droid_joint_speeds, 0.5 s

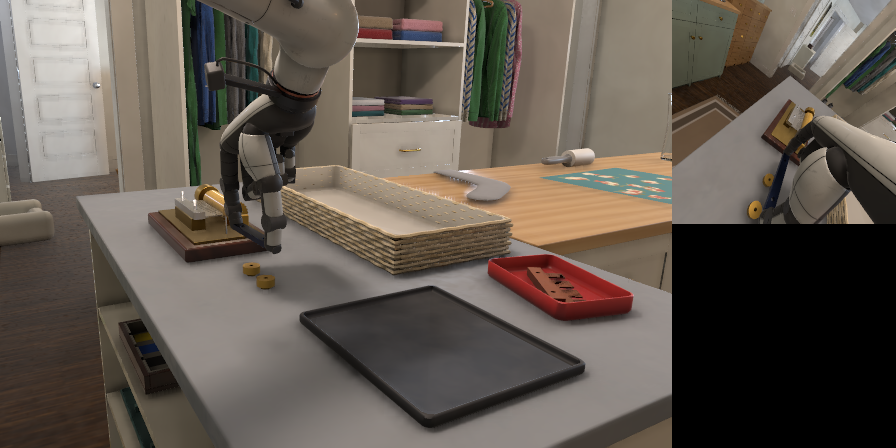R joints 33 13 94 14 84 -119, 569 -171 73, 0 0 -100, 66 76 0, 68, tips 21 5 177, 22 125 178, 9 64 89, -15 61 80, -31 59 73. Torso joints 369. Camera -135 -503 287, 92 28 -26, 29 -96 2

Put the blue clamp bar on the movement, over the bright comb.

[-0.33, 0.09, -0.28, -0.02, -0.09, 0.46, 0.61, 0.000, 0.000, 0.000, 0.000, 0.000, 0.000, 0.000, 0.000, 0.000, 0.000, 0.000, 0.000, 0.000, 0.000, 0.000, 0.000]
